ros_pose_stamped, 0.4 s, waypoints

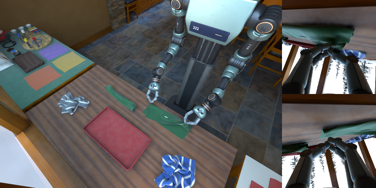R 446 -149 831, 75 30 -59, -23 95 19, 0, tips 0 -5 144, 12 5 146, -12 5 146. L 448 154 837, 75 -32 -58, 25 95 -19, 0, tips 0 4 142, 12 -5 146, -12 -6 145. Base. Camera 998 176 1724, -49 -38 -78, -61 79 0
right_pose: {position: {x: 0.4461, y: -0.1491, z: 0.8309}, orientation: {x: -0.063, y: 0.889, z: 0.140, w: 0.431}}
right_gripper: {position: 0.0000}
right_thumb: {thumb_x: 0.0000, thumb_y: -0.0048, thumb_z: 0.1437}
right_index: {index_x: 0.0115, index_y: 0.0045, index_z: 0.1458}
right_middle: {middle_x: -0.0115, middle_y: 0.0053, middle_z: 0.1459}
left_pose: {position: {x: 0.4478, y: 0.1539, z: 0.8368}, orientation: {x: 0.074, y: 0.887, z: -0.141, w: 0.434}}
left_gripper: {position: 0.0000}
left_thumb: {thumb_x: 0.0000, thumb_y: 0.0040, thumb_z: 0.1425}
left_index: {index_x: 0.0115, index_y: -0.0054, index_z: 0.1455}
left_middle: {middle_x: -0.0115, middle_y: -0.0062, middle_z: 0.1449}
base: {forward: 0.0000, left: 0.0000, turn_left: 0.000}

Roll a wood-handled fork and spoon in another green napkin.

right_pose: {position: {x: 0.4399, y: -0.1490, z: 0.8281}, orientation: {x: -0.065, y: 0.881, z: 0.138, w: 0.447}}
right_thumb: {thumb_x: 0.0000, thumb_y: -0.0051, thumb_z: 0.1439}
right_index: {index_x: 0.0115, index_y: 0.0050, index_z: 0.1459}
right_middle: {middle_x: -0.0115, middle_y: 0.0044, middle_z: 0.1459}
left_pose: {position: {x: 0.4410, y: 0.1539, z: 0.8353}, orientation: {x: 0.077, y: 0.879, z: -0.140, w: 0.448}}
left_thumb: {thumb_x: 0.0000, thumb_y: -0.0085, thumb_z: 0.1349}
left_index: {index_x: 0.0115, index_y: 0.0056, index_z: 0.1394}
left_middle: {middle_x: -0.0115, middle_y: 0.0061, middle_z: 0.1392}
base: {forward: 0.0000, left: -0.0007, turn_left: 0.000}
